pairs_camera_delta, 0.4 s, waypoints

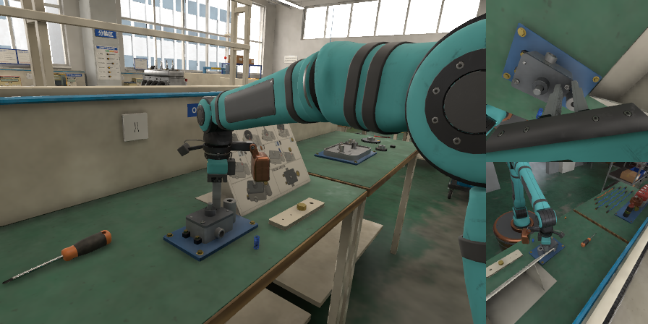R -69 102 765, -4 96 29, -10 -29 95, 19. Camera 390, 4 -96 -28

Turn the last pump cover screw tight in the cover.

position x=-1 y=+1 z=+0 rotation rx=+1.1 ry=-32.6 rz=-9.8 grip=-5
